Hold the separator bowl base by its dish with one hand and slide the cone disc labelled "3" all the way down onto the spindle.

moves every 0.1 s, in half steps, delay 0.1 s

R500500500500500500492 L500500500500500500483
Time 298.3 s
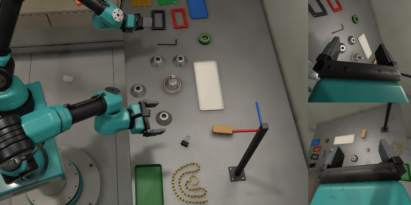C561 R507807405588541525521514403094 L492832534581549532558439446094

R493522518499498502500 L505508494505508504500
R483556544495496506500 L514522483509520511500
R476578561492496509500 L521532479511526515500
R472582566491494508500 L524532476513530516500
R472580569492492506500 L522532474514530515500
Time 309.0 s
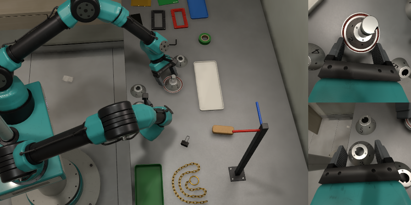C561 R486880458473551581595500532073 L519890496541578453425499433075

R557444528500482500500
R566456533500482500500
R569470536500482500500
R574476540500480500500
R572484539500482500500
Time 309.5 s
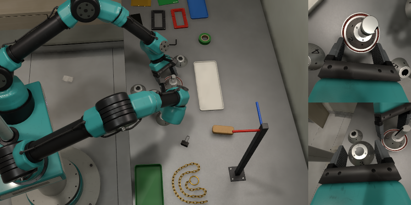C561 R503867466458552575587500549073 L519890496541578453425499433075

R575488541500482500500
R573490544503482500500
R568492550503482500500
R554498560500484500500
R539504568500484500500
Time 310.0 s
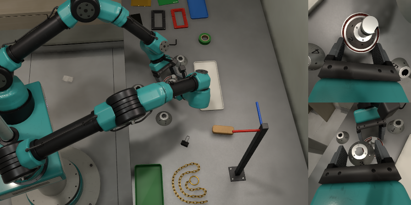C561 R522864478446552566577500563073 L519890496541578453425499433075

R512512560502486501500
R488520548502490501500
R481522531
R487520518
R493516508
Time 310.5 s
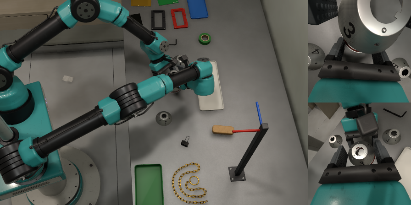C561 R523868491440551561571500570073 L519890496541578453425499433075

R496510505
hold
hold
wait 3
R503510497
R505520497
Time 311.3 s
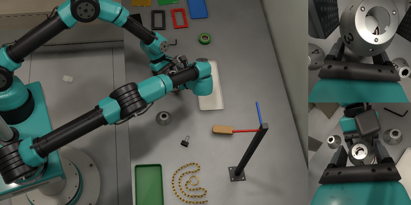C561 R522869491440551561571500570073 L519890496541578453425499433075

R504518498
R500510500
R500508500
R500508500
R500506500
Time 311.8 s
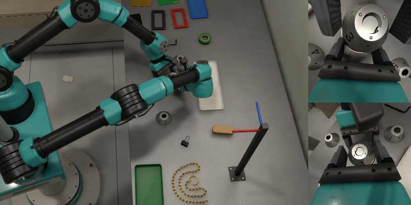C561 R523873491440551561571500570073 L519890496541578453425499433075

R500506500
R500508500
R500510500
R500514500
R500518500
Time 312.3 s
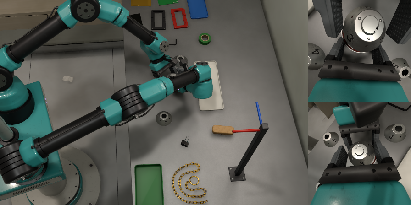C561 R523875491440551561571500570073 L519890496541578453425499433075

R500524500
R500528500
R500530500
R500528500
R500520500
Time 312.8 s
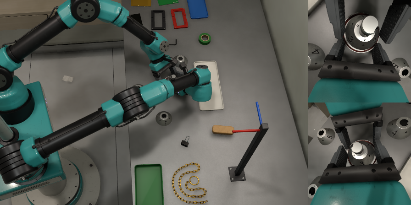C561 R523882491440551561571500570073 L519890496541578453425499433075

R500512500
R500506500
hold
hold
R500500500500500500510
R500498500500500500504
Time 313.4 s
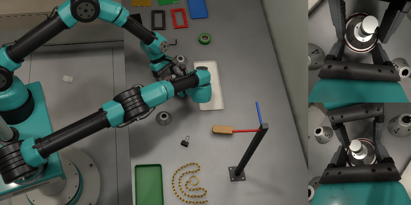C561 R523884491440551561571500570073 L519890496541578453425499433075

R500496500
R500492500500500500515 L501510496503500500512
R500488500 L501508496
R501484498 L501502496
R507476495 L499488502500500500500
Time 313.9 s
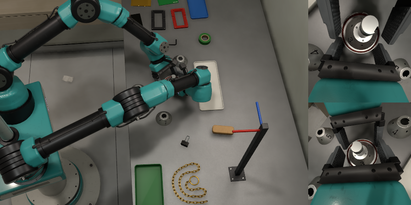C561 R523882491440551561571500570092 L519891495541579454425500433086

R512468489 L495480506
R521456479 L490472512
R529444470 L484466518
R534442466 L476460527
R534444466 L471452533
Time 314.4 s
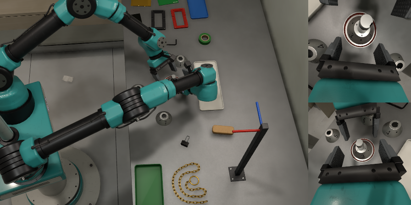C561 R528871486440551561571500570094 L516884499541579454425500433087

R530454471 L470446532
R528460474 L470442535
R520472480 L473448532
R513480488 L478458526
L484470515
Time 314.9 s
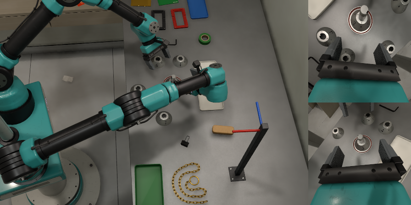C561 R535860478440551561571500570094 L508870507541579454426500433087

L490478512
hold
R500500500
hold
hold
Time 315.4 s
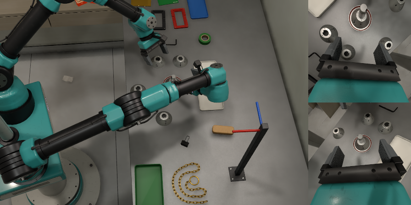C561 R536859478440551561571500570094 L507866509541579454425500433087

hold
hold
hold
hold
hold
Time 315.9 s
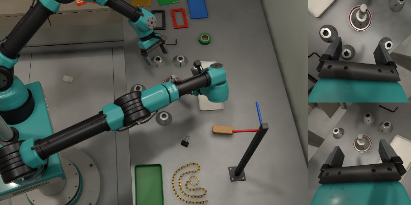C561 R536859478440551561571500570094 L507866509541579454425500433087

done
